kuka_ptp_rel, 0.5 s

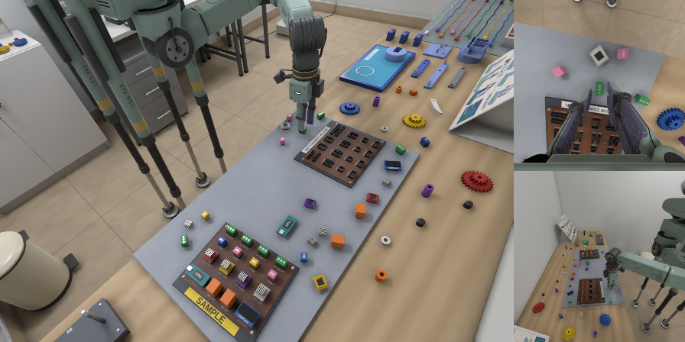R joints -79 100 87 124 80 86 127, 608 108 55, 0 0 -100, -13 99 0, 26. Torso joints 612. Base. Camera 931 -441 570, -47 47 -75, 78 61 -10

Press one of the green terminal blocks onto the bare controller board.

PTP_REL {A1 -0.22, A2 -0.94, A3 1.29, A4 0.25, A5 1.12, A6 -0.90, A7 -0.37}
